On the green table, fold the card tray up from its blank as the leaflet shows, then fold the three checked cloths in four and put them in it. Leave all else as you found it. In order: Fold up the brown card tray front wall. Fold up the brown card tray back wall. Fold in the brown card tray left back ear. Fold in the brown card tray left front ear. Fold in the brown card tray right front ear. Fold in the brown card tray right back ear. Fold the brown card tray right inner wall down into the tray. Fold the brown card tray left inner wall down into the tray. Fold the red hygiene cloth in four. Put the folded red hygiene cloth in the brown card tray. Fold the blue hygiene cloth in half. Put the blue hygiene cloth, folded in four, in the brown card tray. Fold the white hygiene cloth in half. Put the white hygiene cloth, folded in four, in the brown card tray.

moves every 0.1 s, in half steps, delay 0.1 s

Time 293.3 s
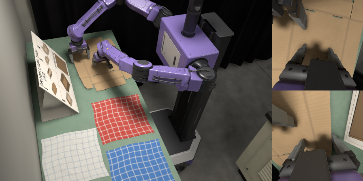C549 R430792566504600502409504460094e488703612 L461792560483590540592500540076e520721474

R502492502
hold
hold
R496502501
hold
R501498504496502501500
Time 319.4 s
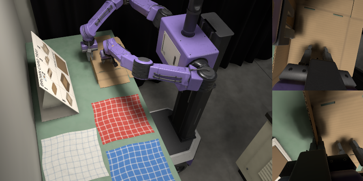C549 R445791566500600499595501532007e496712628 L471792565485590540594500533040e520717475

R505496505493500497517
R510492512487500494533
R510484523476500490500
R507480529467500488512
R504476532463500486500
R504476532461500487504
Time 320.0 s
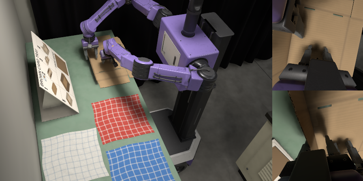C549 R447789569504599488595500532052e501714634 L471792565485590541594500533040e520717475

R506474532461500487500
R505474530463500488500
R511478527465500488500
R516482522472500489500 L500514498
R523492516481500493500
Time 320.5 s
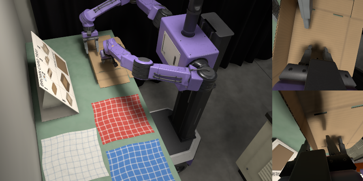C549 R448783575513591461595500533056e510717641 L471792565485590541594500533040e520717475

R525500514
R526508512498500498500
R526514510
R524518508
R522520508
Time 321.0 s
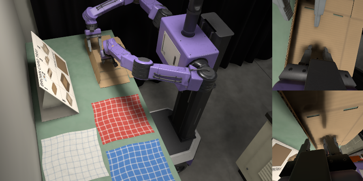C549 R453783578516587453595501533056e516720645 L471792565486590541594500533040e520717475

R517522507
R516522507
R511522506
R511524506
hold
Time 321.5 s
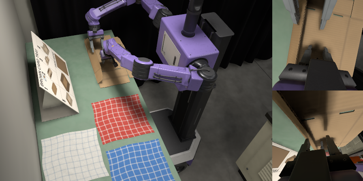C549 R457785579515587452595502533057e520721647 L471792565485590541594500533040e520717475

hold
hold
hold
hold
hold
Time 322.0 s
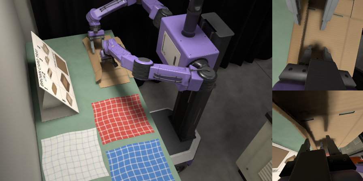C549 R457786579514586452595503533057e520722647 L471792565485590541594500533040e520717475

hold
hold
hold
hold
hold
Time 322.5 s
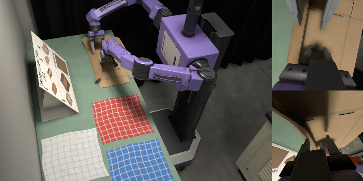C549 R457786579514586452594503533057e520722647 L471792565485590541594500533040e520717475

hold
hold
hold
hold
hold
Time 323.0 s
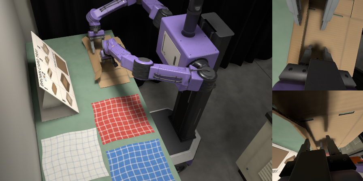C549 R457786579514586452594502533057e520722647 L471792565485590541594500533040e520717475

hold
hold
hold
hold
hold
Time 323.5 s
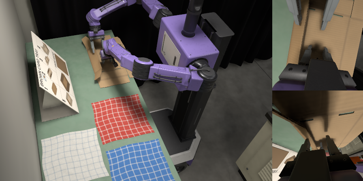C549 R457786579515586452594502533057e520722647 L471792565485590541594500533040e520717475

hold
hold
hold
hold
hold
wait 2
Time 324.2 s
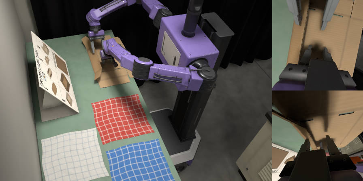C549 R457786579515586452594502533057e520722647 L471792565485590541594500533040e520717475

hold
hold
hold
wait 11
R498504500
R492496499
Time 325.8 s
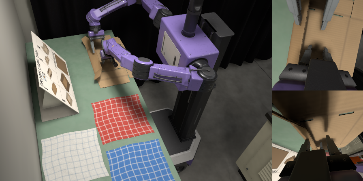C549 R457786579515586452594502533057e520722647 L471792565485590541594500533040e520717475

R483486497
R477482494
R468482491
R463484488
R459492485
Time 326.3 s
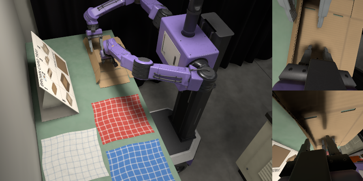C549 R454783578516587453594500533056e517720645 L471792565485590541594500533040e520717475

R457496485500500500503
R457498485
R459492487500500500505
R470482491
R483472495500500500507e491498494
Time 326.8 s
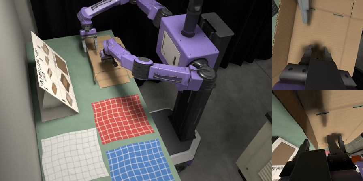C549 R445781575517587453594500533062e509717640 L471792565485590540594500533040e520717475

R509466503
R535468512500500500507
R558480520499500504500
R574494526497500507508
R586508529496500511500
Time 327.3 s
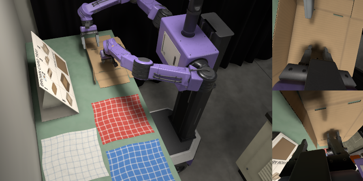C549 R449775576516587453595501533076e513718643 L471792565485590541594500533040e520717475

R597516534496500513510
R608520536495500515500e639552540
R614524539495498515500e655554529
R614524539493498519500
R610524537492498524500
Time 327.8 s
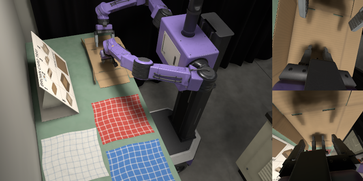C549 R470778584506586450594512532094e539728653 L471792565486590541594500533040e520717475

R597524532490500526500
R584526526490500524500
R562534519492500522500
R543540515493498519500e595514461
R524532508
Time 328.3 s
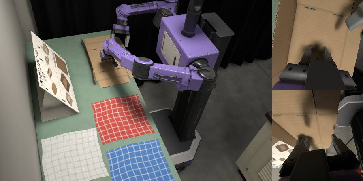C549 R490783591490582444590532531094e575739648 L471792565485590541594500533040e520717475

hold
R502508502
hold
R498502500
R498502500
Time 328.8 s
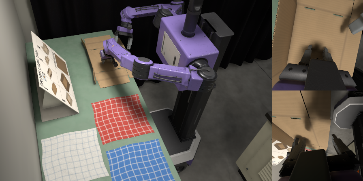C549 R494787592486581442588537531094e582739645 L471792565485590541594500533040e520717475

R496510501500502500500 L500516498
R496522501e496492503
R492530499e490482510
R489532498e480472516 L500518498
R485530497e479474518
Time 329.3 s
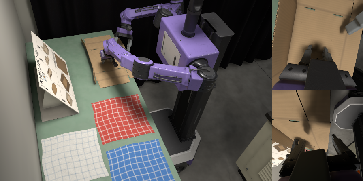C549 R493790592486581443588537530094e581738645 L471792565485590541594500533040e520717475

R483524495e475480517
R481518495
R483512495
R487504496
R489494498
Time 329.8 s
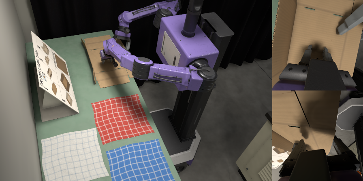C549 R490795591486581443588537530094e576735648 L471792565485590541594500533040e520717475

R489488498 L500520500
R491486497
R491486497
R491486497
R491484495
